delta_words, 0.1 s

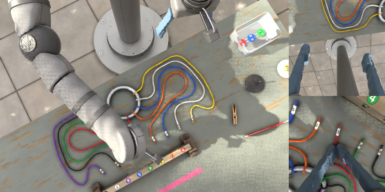R -42 865 -42, 1 100 -1, -39 0 -92, 0. L 110 648 281, 0 100 0, -98 0 -19, 124. Camera 877, 0 99 13, 100 0 0

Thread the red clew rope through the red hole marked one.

R right 4 up 25 away 3 tipnear 4 cw 3 tipright 5 close 1 L right 0
